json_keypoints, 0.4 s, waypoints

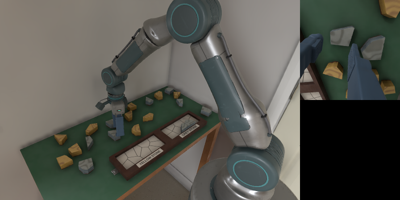R 561 -39 47, 0 0 -100, 78 -63 0, 53. Base. Camera 98 477 643, 42 -72 -55, -84 -53 5
{"arm": {"points": [560.6, -38.8, 167.1, 532.2, -15.5, 47.1, 589.1, -61.6, 47.1]}, "base": [0.0, 0.0, 0.000]}

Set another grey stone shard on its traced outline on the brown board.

{"arm": {"points": [557.0, -35.9, 143.4, 529.3, -13.2, 23.2, 585.9, -59.7, 23.7]}, "base": [0.0, 0.1, 0.000]}
